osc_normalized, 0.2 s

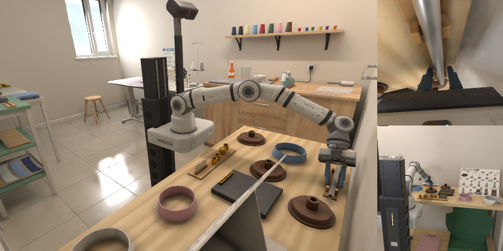R 820 -100 25, 9 -65 -75, 98 -5 16, 31. Base. Camera 774 -897 500, -56 74 -36, 80 59 -3

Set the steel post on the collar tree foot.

[-0.002, 0.002, -0.001, 0.000, 0.000, 0.000, 0.97, 0.000, 0.000, 0.000]
